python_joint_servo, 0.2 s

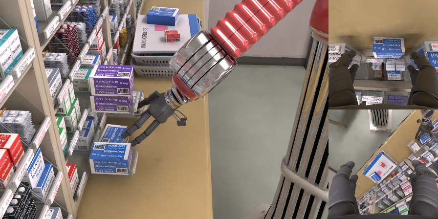R joints 104 -2 -68 59 92 -115 -26, 516 50 642, 0 0 -100, 0 100 0, 126, tips 18 -74 147, 18 74 147, -18 74 147, -18 -74 147. L joints 14 61 -66 102 -11 -66 26, 404 477 94, 57 47 -67, -64 77 0, 125, tips 18 71 146, 18 -71 147, -18 -70 147, -18 71 147. Torso joints 703. Camera -354 1009 806, 62 -53 -58, -66 -76 -1
right.servo_j([1.815, -0.033, -1.187, 1.036, 1.600, -2.014, -0.448])
right.gripper.move(0.126)
right.move_thumb(0.018, -0.074, 0.147)
right.move_index(0.018, 0.074, 0.147)
right.move_middle(-0.018, 0.074, 0.147)
right.move_ring(-0.018, -0.074, 0.147)
left.servo_j([0.252, 1.072, -1.157, 1.774, -0.188, -1.147, 0.451])
left.gripper.move(0.125)
left.move_thumb(0.018, 0.071, 0.146)
left.move_index(0.018, -0.071, 0.147)
left.move_middle(-0.018, -0.070, 0.147)
left.move_ring(-0.018, 0.071, 0.147)
torso.move(0.703)

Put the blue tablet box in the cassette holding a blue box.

left.servo_j([0.262, 1.028, -1.147, 1.668, -0.178, -1.106, 0.460])
left.move_thumb(0.018, 0.071, 0.147)
left.move_index(0.018, -0.070, 0.147)
left.move_ring(-0.018, 0.070, 0.147)
